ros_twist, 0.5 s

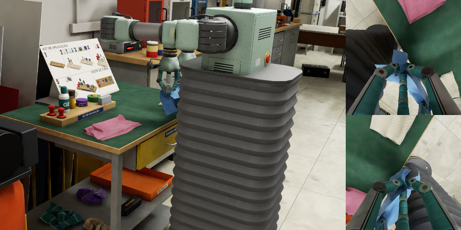R 324 -209 943, 0 0 -100, -100 -1 0, 2, tips 0 -8 147, 5 6 147, -10 5 144. L 323 -43 944, 0 0 -100, 100 1 0, 4, tips 0 9 147, 6 -5 147, -10 -6 147. Base. Camera -470 1428 1382, 44 -85 -31, -88 -48 6

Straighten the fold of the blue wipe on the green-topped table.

right_twist: {linear: {x: -0.004, y: -0.001, z: -0.001}, angular: {x: 0.00, y: 0.00, z: 0.00}}
right_gripper: {position: 0.013}
right_thumb: {thumb_x: 0.000, thumb_y: 0.000, thumb_z: 0.000}
right_index: {index_x: 0.000, index_y: 0.000, index_z: 0.000}
right_middle: {middle_x: 0.000, middle_y: 0.000, middle_z: 0.000}
left_twist: {linear: {x: -0.004, y: 0.001, z: 0.000}, angular: {x: 0.00, y: 0.00, z: 0.00}}
left_gripper: {position: 0.016}
left_thumb: {thumb_x: 0.000, thumb_y: 0.000, thumb_z: 0.000}
left_index: {index_x: 0.000, index_y: 0.000, index_z: 0.000}
left_middle: {middle_x: 0.000, middle_y: 0.000, middle_z: 0.000}
cmd_vel: {linear: {x: 0.000, y: 0.000}, angular: {z: 0.000}}
